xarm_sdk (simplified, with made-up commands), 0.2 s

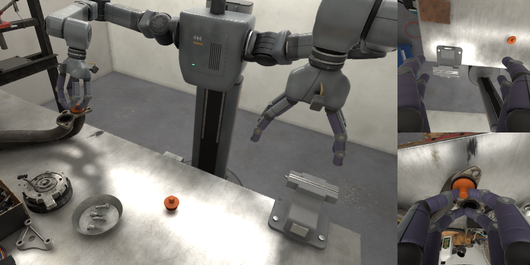R 514 -382 159, 33 -6 -94, 19 98 0, 12, tips 22 -15 175, 22 16 174, -22 8 172, -22 -7 172. L 619 398 341, 0 0 -100, 0 -100 0, 151, tips 22 88 176, 22 -88 176, -22 -88 176, -22 88 176. Camera 1132 347 682, -76 -27 -59, -38 92 7
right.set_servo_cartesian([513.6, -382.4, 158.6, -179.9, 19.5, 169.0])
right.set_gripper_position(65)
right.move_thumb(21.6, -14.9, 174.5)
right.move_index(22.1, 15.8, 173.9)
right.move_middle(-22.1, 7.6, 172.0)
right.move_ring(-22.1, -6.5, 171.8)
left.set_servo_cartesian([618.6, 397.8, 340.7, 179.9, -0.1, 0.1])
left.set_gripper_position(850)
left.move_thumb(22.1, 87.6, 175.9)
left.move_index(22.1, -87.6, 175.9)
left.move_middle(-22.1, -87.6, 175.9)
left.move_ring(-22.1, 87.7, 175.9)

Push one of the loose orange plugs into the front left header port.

right.set_servo_cartesian([514.0, -382.4, 159.5, -180.1, 20.0, 169.0])
right.set_gripper_position(0)
right.move_thumb(22.1, -0.4, 168.5)
right.move_index(22.1, -4.9, 165.8)
right.move_middle(-22.1, -4.9, 166.0)
right.move_ring(-22.1, 5.5, 165.5)
left.set_servo_cartesian([620.1, 396.7, 340.9, 180.0, 0.0, 0.0])
